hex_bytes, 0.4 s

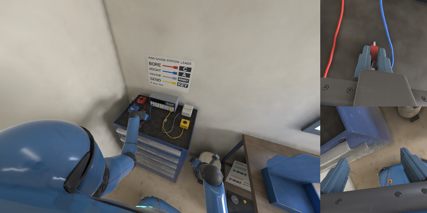R 219 699 229, 3 89 46, 77 27 -57, 94. L -129 747 667, 26 73 63, 93 0 -38, 15. Base. Camera 768, 0 68 73, 100 0 0

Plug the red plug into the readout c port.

8008008008008008000008AF800747800800800FFF800800800
